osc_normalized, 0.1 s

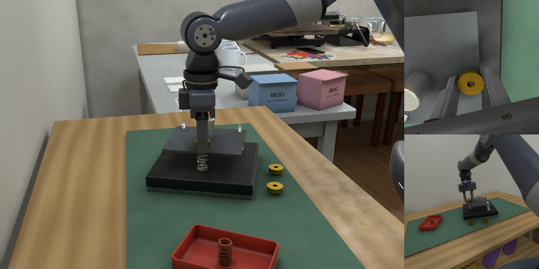R 612 214 108, 0 -1 -100, -22 98 -1, 36. Base. Camera 465 999 444, 17 -91 -37, -98 -18 0

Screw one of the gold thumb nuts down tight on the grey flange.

[0.000, 0.000, 0.000, 0.000, 0.000, 0.000, 1.00, 0.000, 0.000, 0.000]
